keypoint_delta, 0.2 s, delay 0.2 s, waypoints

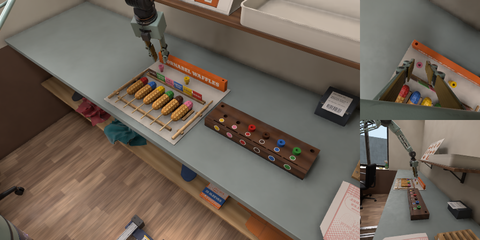R -145 750 1098, 9 96 25, 95 -1 -31, 40. Camera 1622, -5 74 67, 100 7 0

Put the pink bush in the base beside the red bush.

R502503499497499502497501503
